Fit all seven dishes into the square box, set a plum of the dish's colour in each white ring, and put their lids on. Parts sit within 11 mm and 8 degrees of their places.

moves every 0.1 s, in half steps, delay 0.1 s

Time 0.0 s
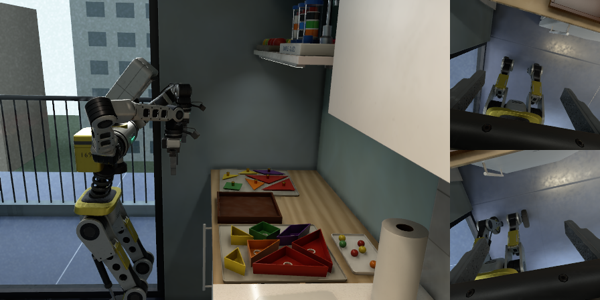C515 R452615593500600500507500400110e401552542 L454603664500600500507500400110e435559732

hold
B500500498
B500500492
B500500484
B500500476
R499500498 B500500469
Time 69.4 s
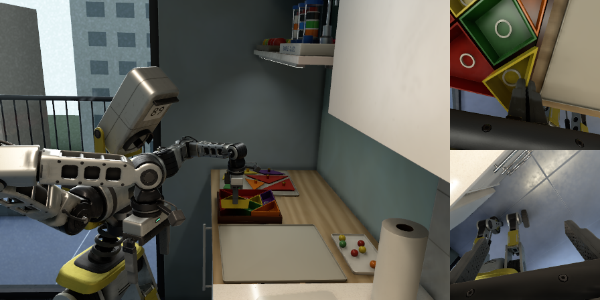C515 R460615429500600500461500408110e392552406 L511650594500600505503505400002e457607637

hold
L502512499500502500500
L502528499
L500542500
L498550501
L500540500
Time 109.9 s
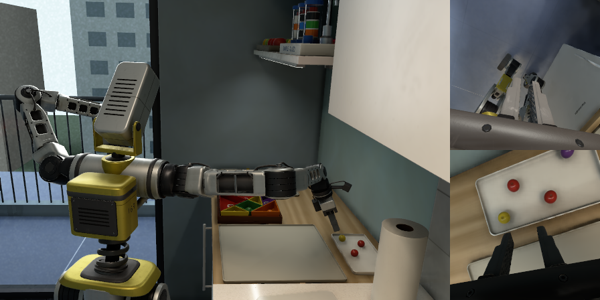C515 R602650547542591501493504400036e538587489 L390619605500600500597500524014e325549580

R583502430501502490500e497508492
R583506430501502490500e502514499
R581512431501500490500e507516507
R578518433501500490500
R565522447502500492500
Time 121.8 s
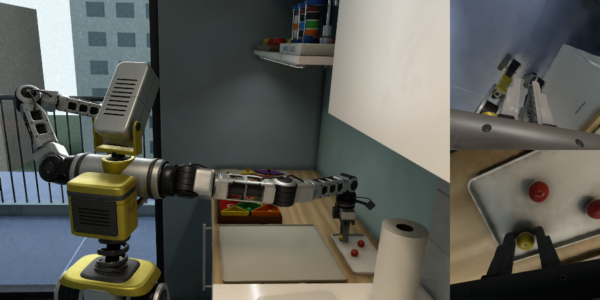C515 R612667559507600499489499401030e546608524 L390619605500600500597500524014e325549580

R500500500500500500497
hold
R500500500500500500497
hold
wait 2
R500484500
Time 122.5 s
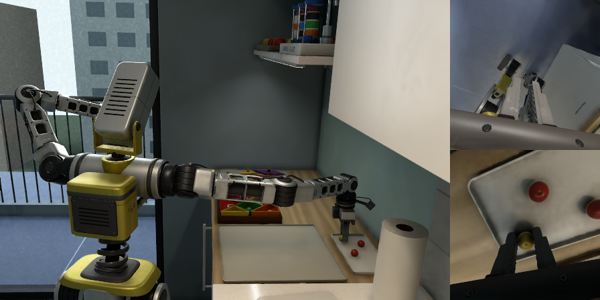C515 R612667559507600499489499401024e546608524 L390619605500600500597500524014e325549580

R500466500
R500450500
R497442502
R476436521500498500500
R454440543500496500500
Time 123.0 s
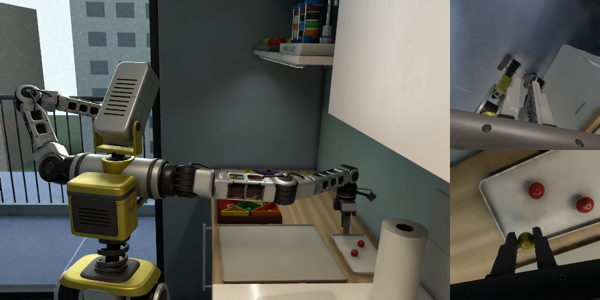C515 R612658559507600499489499401024e546605523 L390619605500600500597500524014e325549580

R433462559500496500500
R421484569500496500500
R418496572501496502500
R416500573501496502500
R415502574501494502500
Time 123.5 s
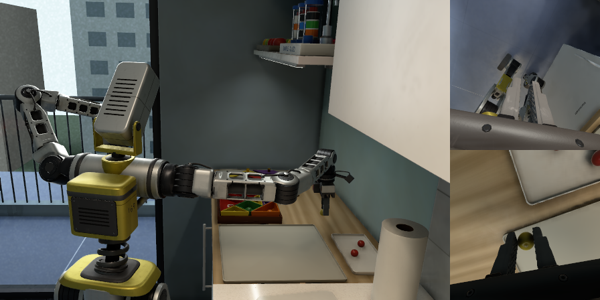C515 R594648575508600499493500400024e546603518 L390619605500600500597500524014e325549580

R416502573
R418500572500496500500
R419500573500496500500e498512547
R417500574501494502500e496508551
R417500574e492514556
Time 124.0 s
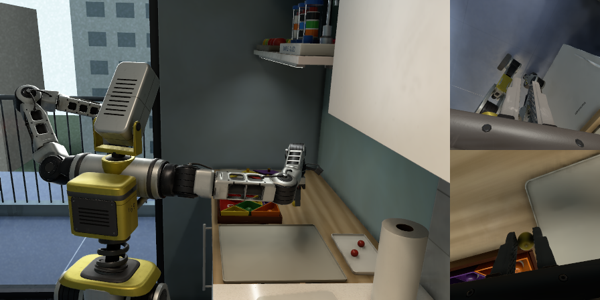C515 R571648595508600500497500400024e546606527 L390619605499600500597501524014e325549580

R418504572500496500500
R418506572500496500500
R418510572500494500500
R420514571
R432518560501496502500
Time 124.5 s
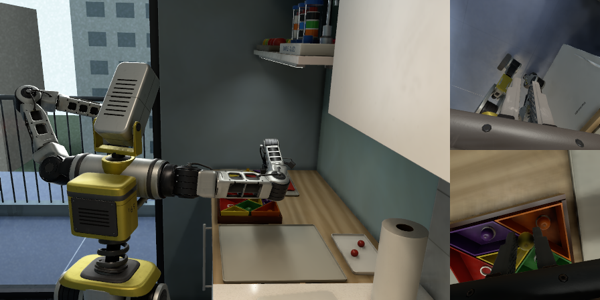C515 R548650615507600500501500400024e542610544 L390619605500600500597500524014e325549580

R451518545
R475512524
R491504508
hold
hold
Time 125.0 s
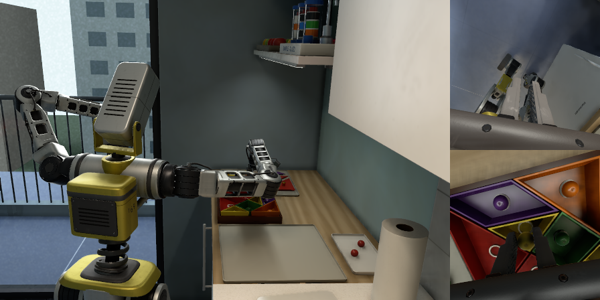C515 R537653625507600501503500400024e537613554 L390619605500600500597500524014e325549580

R502512499
R502524499499500498500
R502538499
R500548500
R500540500
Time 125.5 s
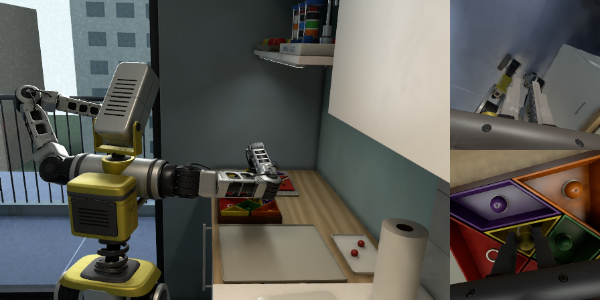C515 R537658625507600500503500400024e537614553 L390619605500600500597500524014e325549580

R500526500
R500514500
R500506500500500500504
hold
hold
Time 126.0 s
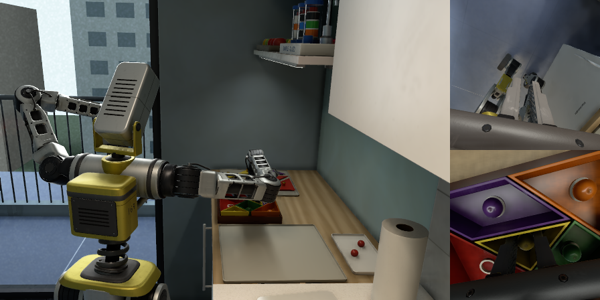C515 R537664625507600500503500400025e537617553 L390619605500600500597500524014e325549580

hold
R500500500
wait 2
R500484500
R500466500
R500448500
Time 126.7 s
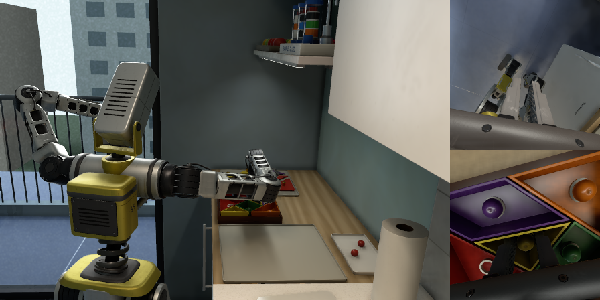C515 R537663625507600500503500400028e537616553 L390619605500600500597500524014e325549580

R507442496
R534452472499500498500
R564472445498502494500
R580488432500504493500
R585496429500504493508
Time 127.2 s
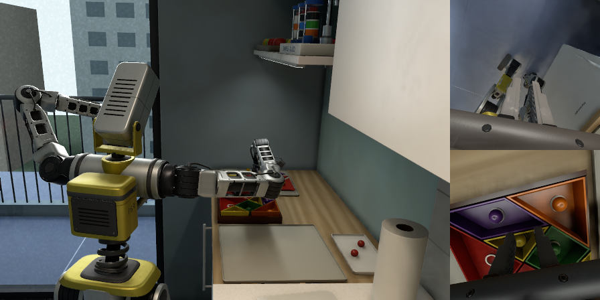C515 R544651619510600500502499400028e540611548 L390619605500600500597500524014e325549580

R585500429498504494500
R584500427499504491500
R585500426499504491500
R586498428500504493500
R585500429500504493500
